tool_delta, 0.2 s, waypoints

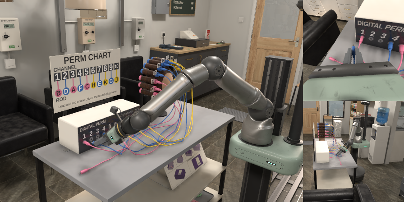R -204 541 1039, -79 57 23, 28 1 96, 12. Base. Camera 1429, 1 32 95, 100 -4 0

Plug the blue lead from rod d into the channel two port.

R489525490485500510488
